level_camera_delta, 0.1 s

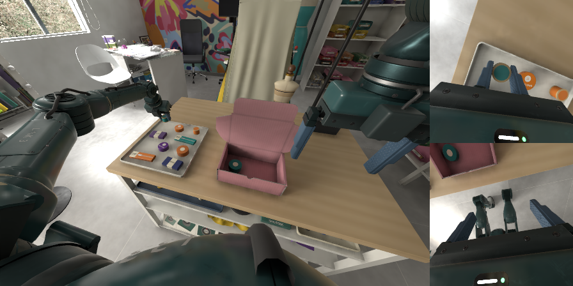R 207 188 168, 0 100 0, 96 0 -27, 110. L -266 418 659, 5 91 41, 99 0 -12, 32. Base. Head 16 42. Camera 481, 0 67 74, 100 0 0

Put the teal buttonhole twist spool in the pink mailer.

R500500500 L535485462499503500468 B500500500
